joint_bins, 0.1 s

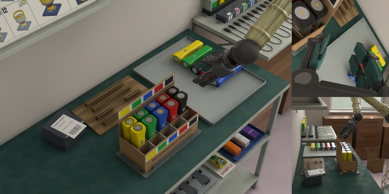R joints 143 42 29 126 -117 -56 77, 732 -292 1017, 62 -22 -75, 4 -95 31, 54. Torso joints 603. Base. Camera 601 983 2108, 19 -70 -69, -97 -26 -1

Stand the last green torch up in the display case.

128 132 122 118 149 133 88 101 128 128 128 128
